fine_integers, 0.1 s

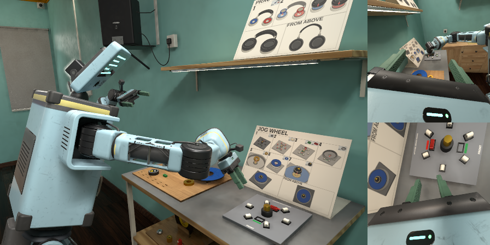R 546 -448 88, 21 -50 -84, -92 -39 0, 40. L 409 103 418, 19 -98 -7, -92 -15 -36, 110. Base. Camera -220 -1069 538, 60 78 -19, 78 -62 -5
54583,-44826,8813,22937,-15101,6760,3977,40868,10342,41826,12219,-14650,15584,11000,0,0,0

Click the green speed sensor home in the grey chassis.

53608,-39627,9132,24122,-13636,7124,3977,40853,10345,41844,12218,-14664,15601,11000,-5,-15,2
